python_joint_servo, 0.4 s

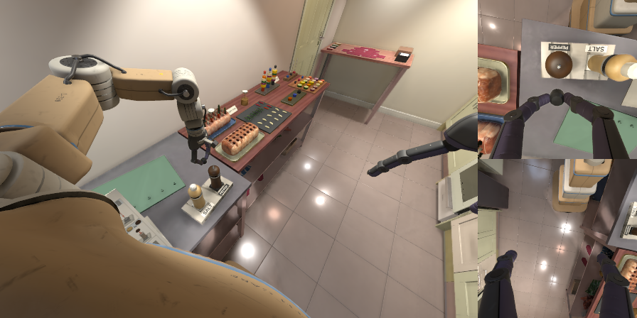R joints 135 15 -108 92 -84 43 72, 375 -165 439, 0 0 -100, 0 100 0, 126, tips 0 -74 146, 0 74 147. L joints 94 52 -105 95 -78 1 135, 390 388 185, 1 0 -100, -100 -4 -1, 18, tips 0 17 145, 0 -18 146. Torso joints 673. Base. Head 30 48. Camera 84 41 680, 58 33 -75, 50 -87 0
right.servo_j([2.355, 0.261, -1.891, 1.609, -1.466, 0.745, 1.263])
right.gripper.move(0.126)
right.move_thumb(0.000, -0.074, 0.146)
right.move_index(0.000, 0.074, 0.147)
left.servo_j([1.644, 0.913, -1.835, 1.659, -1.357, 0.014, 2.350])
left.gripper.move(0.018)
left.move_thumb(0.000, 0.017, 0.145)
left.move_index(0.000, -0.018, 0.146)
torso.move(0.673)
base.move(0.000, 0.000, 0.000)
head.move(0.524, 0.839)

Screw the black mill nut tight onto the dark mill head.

right.servo_j([2.366, 0.254, -1.893, 1.596, -1.475, 0.757, 1.251])
left.servo_j([1.808, 0.792, -1.997, 1.787, -1.287, 0.097, 2.661])
left.gripper.move(0.003)
left.move_thumb(0.000, 0.000, 0.138)
left.move_index(0.000, 0.008, 0.134)
torso.move(0.668)
